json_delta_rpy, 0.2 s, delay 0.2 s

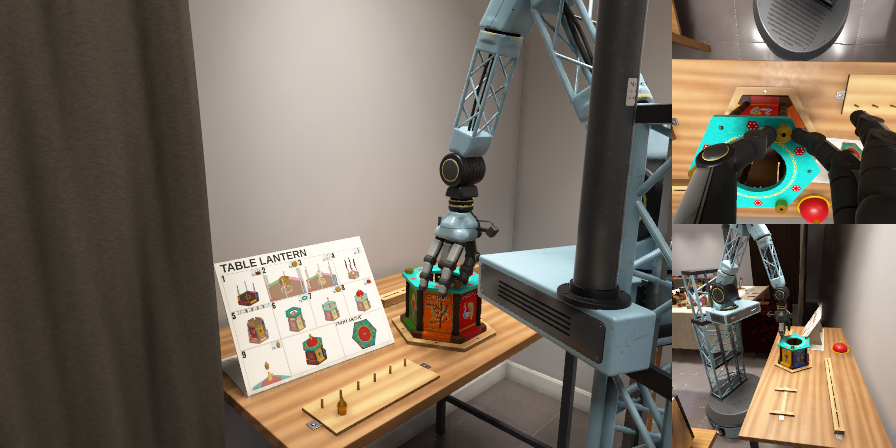R 470 99 982, 0 0 -100, -38 92 0, 18, tips 0 -22 175, 30 95 176, 0 19 178, -30 95 176. Base. Camera -551 699 1377, 94 -26 -21, -27 -96 -2

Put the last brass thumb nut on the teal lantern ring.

{"arm": {"rotation": {"roll": 0.0, "pitch": 0.0, "yaw": -22.9}, "grip": 0.02}}
